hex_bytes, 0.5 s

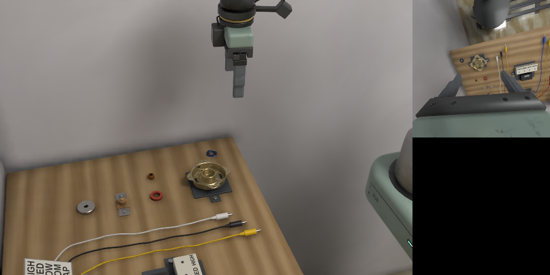R 57 537 901, 0 100 0, 11 0 -99, 92. Camera 832, 0 61 80, 100 0 0

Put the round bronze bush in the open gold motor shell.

485719C717F6802E23746
